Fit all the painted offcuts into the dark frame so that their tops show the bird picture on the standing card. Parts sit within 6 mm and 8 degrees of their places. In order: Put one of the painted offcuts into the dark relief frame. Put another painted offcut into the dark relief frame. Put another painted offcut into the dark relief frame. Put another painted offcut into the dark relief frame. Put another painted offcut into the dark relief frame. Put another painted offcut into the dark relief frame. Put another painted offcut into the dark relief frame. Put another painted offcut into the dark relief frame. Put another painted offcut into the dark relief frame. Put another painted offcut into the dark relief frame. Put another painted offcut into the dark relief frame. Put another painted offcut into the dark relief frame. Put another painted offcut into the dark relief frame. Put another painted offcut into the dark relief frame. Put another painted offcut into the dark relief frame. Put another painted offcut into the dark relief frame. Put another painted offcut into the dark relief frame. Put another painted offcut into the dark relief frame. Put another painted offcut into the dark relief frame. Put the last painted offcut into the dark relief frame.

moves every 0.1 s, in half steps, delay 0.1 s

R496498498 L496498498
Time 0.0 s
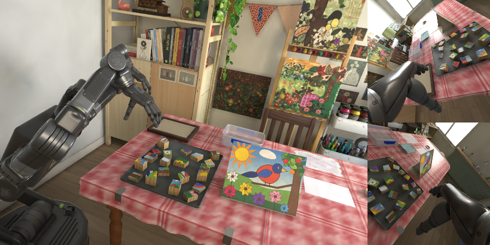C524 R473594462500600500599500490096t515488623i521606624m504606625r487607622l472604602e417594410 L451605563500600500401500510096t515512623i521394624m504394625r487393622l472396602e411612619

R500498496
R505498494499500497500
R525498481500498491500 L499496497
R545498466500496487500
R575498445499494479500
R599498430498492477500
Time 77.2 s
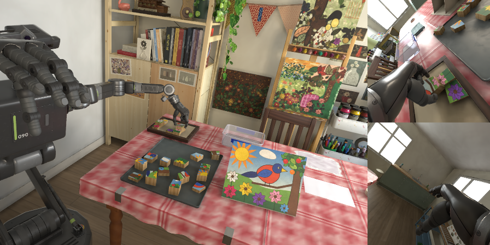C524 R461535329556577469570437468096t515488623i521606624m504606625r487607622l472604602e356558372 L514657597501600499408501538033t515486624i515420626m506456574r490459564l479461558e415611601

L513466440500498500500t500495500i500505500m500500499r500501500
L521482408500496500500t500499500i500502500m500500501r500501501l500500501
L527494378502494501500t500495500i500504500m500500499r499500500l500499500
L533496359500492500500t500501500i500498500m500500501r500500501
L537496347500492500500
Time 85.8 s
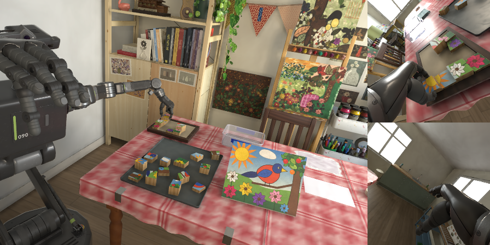C524 R461535329556577469570437468096t515488623i521606624m504606625r487607622l472604602e356558372 L490661629499600501405499532024t515480625i515428625m506455563r490457556l478458551e400618603

hold
Lt501493499i501506499
Lt501500500i500501500
Lt500501500i500499500
Lt500502500i500499500
Lt500502500i500498500
L498498499t500503500i500497500
Lt500503500i500496500
Li500497500m500501504r500501502l500501501
Lt500501500m500502507r500502506l501502506
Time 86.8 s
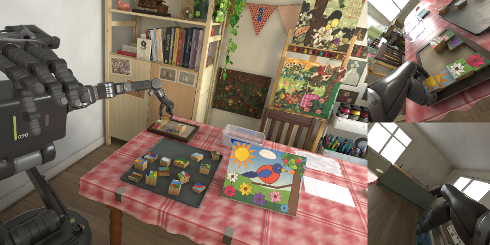C524 R461535329556577469570437468096t515488623i521606624m504606625r487607622l472604602e356558372 L490661629499600501405499532031t515485625i515423625m506455563r490457556l478458551e400618603

Lm500502508r500502504l500501504
L498488499m500500506r500503504l500501503
L498474499499500497500m500499505r500502504l501501503
L497460492499502497500
L496454480498506499500l501501503
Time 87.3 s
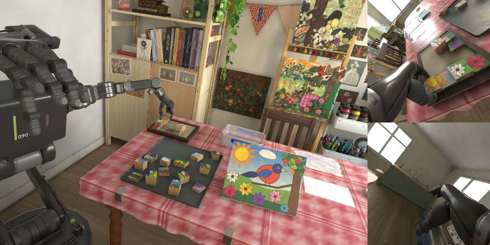C524 R461535329556577469570437468096t515488623i521606624m504606625r487607622l472604602e356558372 L490658629500600500405500532031t515485625i515422625m506457573r490461563l479461556e400618603

L494460453500518500500t500505500i500494500r500500502
L491476421500532500500l500500502
L487490386500546500500r500499501
L485496363500554500500r500499501
L482498346500560500500e501516498
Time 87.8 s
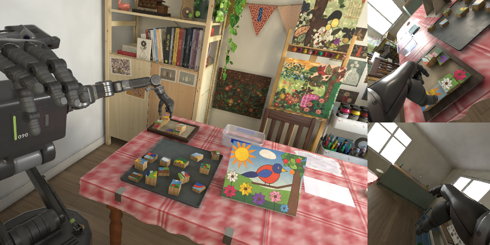C524 R461535329556577469570437468096t515488623i521606624m504606625r487607622l472604602e356558372 L489653612501600500415500552038t514490625i515416625m506456574r490460565l479461559e398617604

L483498339500564500500e512514497
L482498337499566502500e524510496
L484498338497566501500
L482498337497564501500
L484496338498564499500
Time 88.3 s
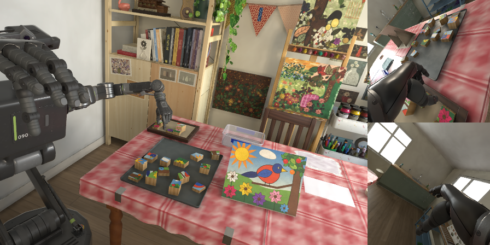C524 R461535329556577469570437468096t515488623i521606624m504606625r487607622l472604602e357558372 L485653575500600501451500587039t515490625i515416625m506456574r490460566l479461560e400619603

L481498339500564500500e570484487
L481498339499564502500e584478482
L483498339499564502500e597474473
L484498342498564499500
L484500355498558499500
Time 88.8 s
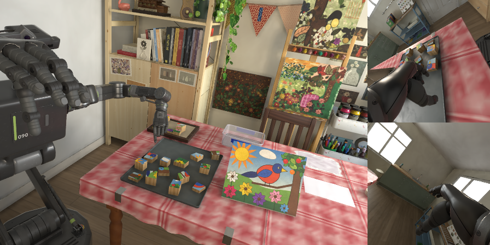C524 R461535329556577469570437468096t515488623i521606624m504606625r487607622l472604602e356558372 L482653538500600501501499600039t515490625i515416625m506456574r490460566l479461560e417615600

L485508378498548499500
L488514413497534501500
L492516447498520499500
L496512476498510499500
hold
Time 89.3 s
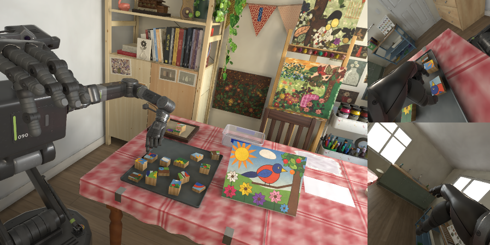C524 R461535329556577470570437468096t515488623i521606624m504606625r487607622l472604602e356558372 L480656516500600500531500595039t515490625i515416625m506456574r490460566l479461560e435607592

hold
hold
L498508499
L496518500
L496530500501500503500
L496534500
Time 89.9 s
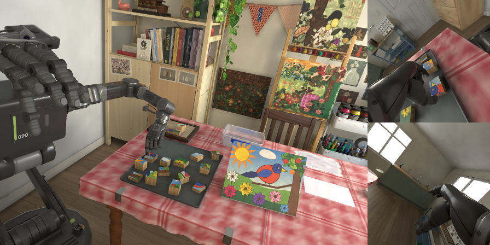C524 R461535329556577469570437468096t515488623i521606624m504606625r487607622l472604602e356558372 L480658515501600500532500595039t515490625i515416625m506456574r490460566l479461560e436606591

L498534499500500500500
L498528499t500497500i500503500
L498520499t500495500i500505500
L497512501i500505500
Lt500496500i500505500
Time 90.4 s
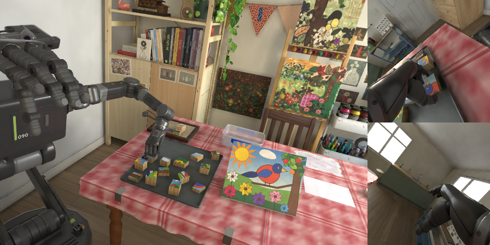C524 R461535329556577469570437468096t515488623i521606624m504606625r487607622l472604602e356558372 L479665515500600500532500595036t515488625i515418625m506456574r490460566l479461560e437606591

Lt500501500i500501500
Lt501495499i501506499m500500499r500500499l500500499
Lt501489499i501512499m500500497r500500497l500500497
Lt501484498i501515498l501500497
Li501514498m500500497r500500497
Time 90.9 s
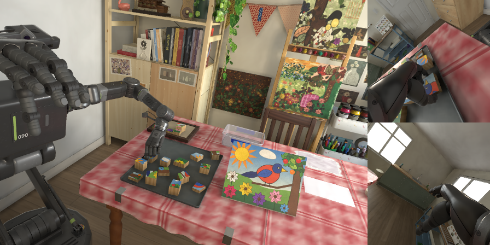C524 R461535329556577469570437468096t515488623i521606624m504606625r487607622l472604602e356558372 L479666515500600500532500595032t515486624i515422625m506456573r490460565l479461559e437606591

Lt501483498i502516498m500500497r500500497l501499497
L498490499m500500497
L498476499m500500497r500500497
L502450510500494500500m500500497r500500497l500500498
L511422527500486500500
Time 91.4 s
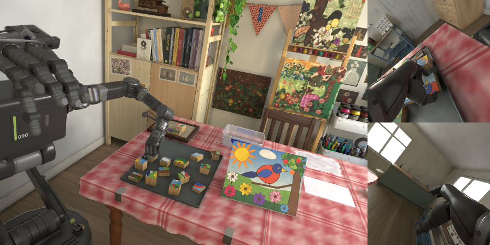C524 R461535329556577469570437468096t515488623i521606624m504606625r487607622l472604602e356558372 L479665515500600500532500595031t515485625i516422626m506456568r490460561l479460555e437606591

L524414558500472500500m500500497r500499497l500500498e461518521
L535430590500456500500e450530527
L547456617500442500500
L555480636502432501500m500499498r499499499l500499499
L561492644502428501500
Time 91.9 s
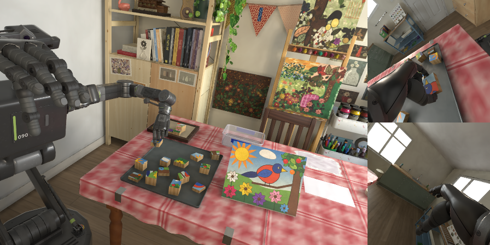C524 R461535329556577470570437468096t515488623i521606624m504606625r487607622l472604602e356558372 L486650530500600499507501600031t515485625i516422626m507456564r491459557l479460552e427611596

L562498646503426499500e452520517
L561498644501428498500r500499499l500499499e464518512
L560498645503428499500e474512508
L561496648503426499500e487500505
L562496646503426499500e497498501
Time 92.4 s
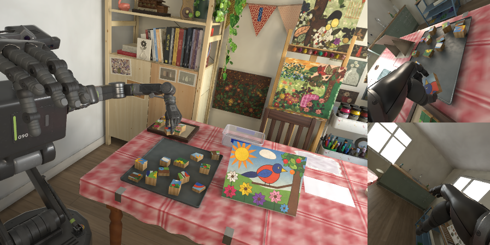C524 R461535329556577470570437468096t515488623i521606624m504606625r487607622l472604602e356558372 L500649564499600499450500587032t515485625i516422626m507455563r490458556l478459551e416615600

L561496644501428498500
L561496639501430498500
L553498627503436499500
L545504605503448499500
L531508574504462497500
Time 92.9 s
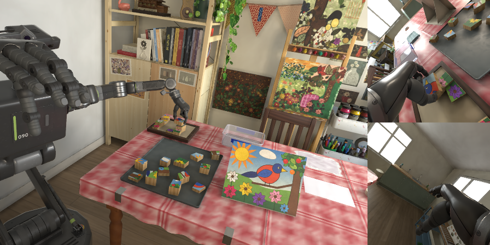C524 R461535329556577469570437468096t515488623i521606624m504606625r487607622l472604602e356558372 L513649598499600499411500546032t515485625i516422626m507455563r490458556l478459551e418613600

L520512542504478497500
L508508517
L503504504503498499500
hold
hold
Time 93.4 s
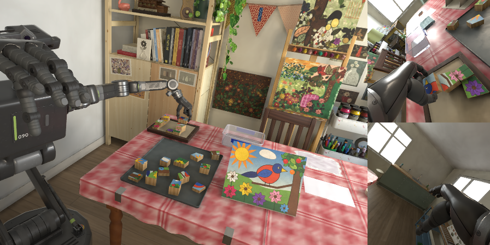C524 R461535329556577469570437468096t515488623i521606624m504606625r487607622l472604602e356558372 L518652608500600500404500529032t515485625i516422626m507455563r490458556l478459551e421612599

hold
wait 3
L497498501500498500500
L497500501
L497508501
L497516501499498497500
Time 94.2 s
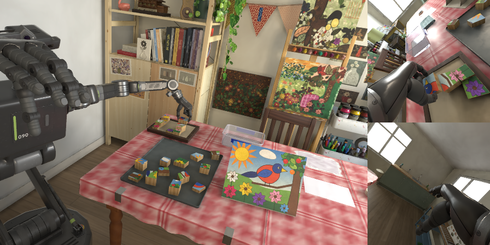C524 R461535329556577469570437468096t515488623i521606624m504606625r487607622l472604602e356558372 L518652608500600500404500528032t515485625i516422626m507455563r490458556l478459551e421611599

L497522501
L496526498
L496526498
L496528498
L496522498
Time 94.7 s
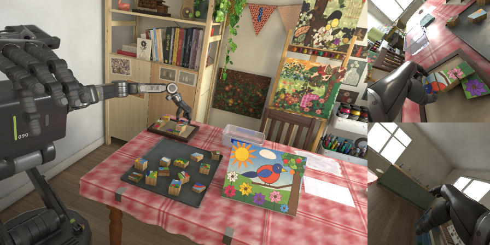C524 R461535329556577469570437468096t515488623i521606624m504606625r487607622l472604602e356558372 L518658608501600500404501527032t515485625i516422626m507455563r490458556l478459551e420612599

L496516498
L496510498
L496506498
hold
hold
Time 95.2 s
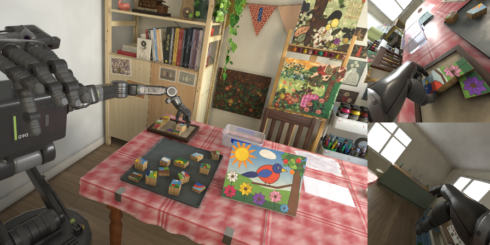C524 R461535329556577469570437468096t515488623i521606624m504606625r487607622l472604602e356558372 L518663608501600500404501527032t515485625i516422626m507455563r490458556l478459551e420613599

L498498499t502484497i501516497r500499500
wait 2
Lt501492499i501508499
Lt499500500i500499500r500501500
Lt499501500
Lt500501500i500498500
Lt500502500i500498500
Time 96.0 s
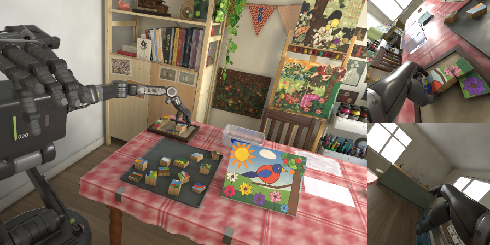C524 R461535329556577469570437468096t515488623i521606624m504606625r487607622l472604602e356558372 L518663608501600500404501527035t515487624i515420625m507455563r490458556l478459551e420613599

Lt500502500i500497500
Lt500504500i500496500
Lt500502500i500497500m500501503r500501502l500501501
Lm500501506r500501504l500501503
Ll501502507
L498488499m500500506r500501506e505506498
L498476499501500503500m500500506l500500503
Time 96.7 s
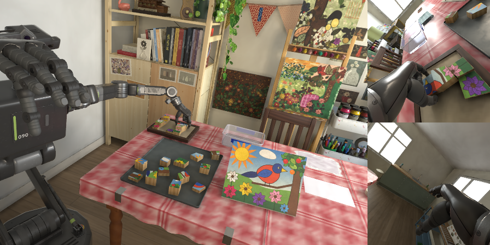C524 R461535329556577469570437468096t515488623i521606624m504606625r487607622l472604602e356558372 L518663608501600500404501527039t515490624i515416625m507456568r490459559l478460554e420613599

L497454496501502503500r500500504l500500502
L496434494r500500502l500500502
L497432479500510500500i500501500m500500501r500500503
L498454457500522500500t500495500i500505500r500500501
L497478426500538500500t500498500i500502500r500500501
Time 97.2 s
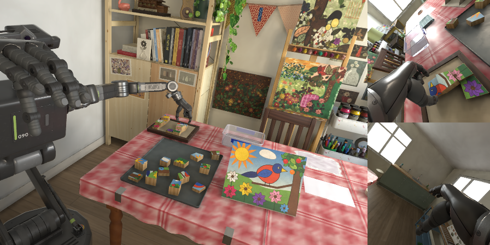C524 R461535329556577469570437468096t515488623i521606624m504606625r487607622l472604602e356558372 L518653607500600500404500529039t515490624i515416625m506456574r491460565l479461559e421612599

L497492395500554500500t500497500i500503500
L497496370500566500500t501492499i501508499m500500499r500500499l500500499
L495498361500572500500t500499500i500502500m500500501r499500500l501500500
L496496354497574501500t500493500i500507500m500500499r500500499l500500499
L494498353497574501500t500503501i499496501m500500501r500500501l500500501
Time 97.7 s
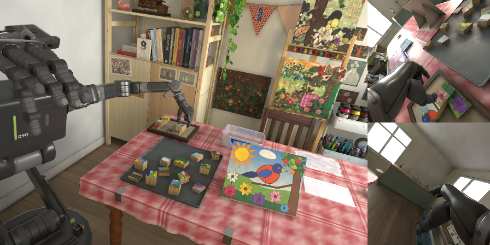C524 R461535329556577469570437468096t515488623i521606624m504606625r487607622l472604602e356558372 L518651583500600501426499567028t515483624i516424625m507456573r490460565l479461559e426610597

L495498352497576501500t500502500r500500501
L494498353500574500500i500495500
L494496353500576500500
L494496353500574500500
L496498354497574501500
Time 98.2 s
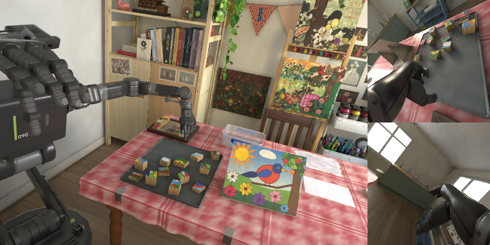C524 R461535329556577469570437468096t515488623i521606624m504606625r487607622l472604602e356558372 L518651548500600501477499597033t515486624i515420626m506456574r490460566l478461560e440604588

L496500359497572501500e586466408
L495506374497566501500e573472406
L495516394500554500500
L496526425500538500500
L494526455500522500500
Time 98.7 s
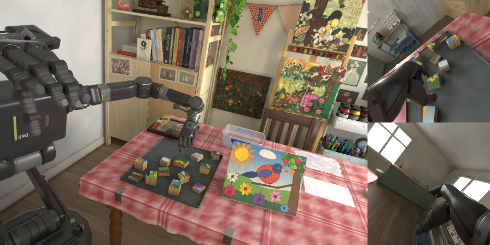C524 R461535329556577469570437468096t515488623i521606624m504606625r487607622l472604602e356558372 L517652517499600500532500595033t515486624i515420625m506456574r490460566l478461560e459597569

L498516481498510499500
hold
hold
hold
L498506499501500498500
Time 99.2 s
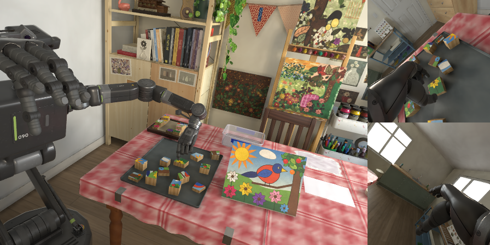C524 R461534329556577469570437468096t515488623i521606624m504606625r487607622l472604602e356557372 L517656511499600500542500591033t515486624i515420625m506456574r490460566l478461560e462598563

L498516499
L498528499
L498534499
L497532501
L497528501t500496500i500503500
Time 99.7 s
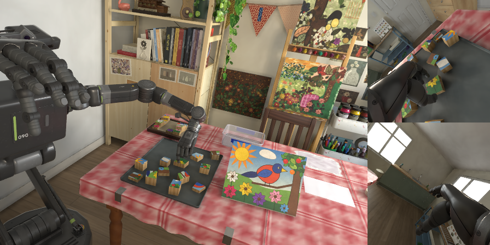C524 R461535329556577469570437468096t515488623i521606624m504606625r487607622l472604602e356558372 L517661511500600500542500591033t515486624i515420625m506456574r490460566l478461560e462600563

L497518501t500494500i500505500
L498510499
Lt500496500i500505500
Lt500499500i500502500
Lt500495499i500506499m500500498r500500498l501500498
